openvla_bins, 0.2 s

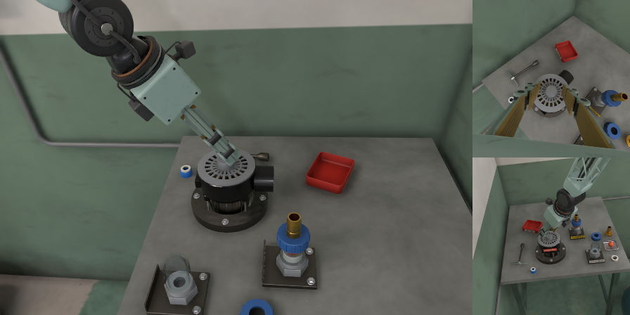R -33 -26 781, 49 50 72, 52 50 -69, 62. Camera 1426, -6 -79 -61

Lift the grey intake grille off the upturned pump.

132 138 136 128 128 128 73
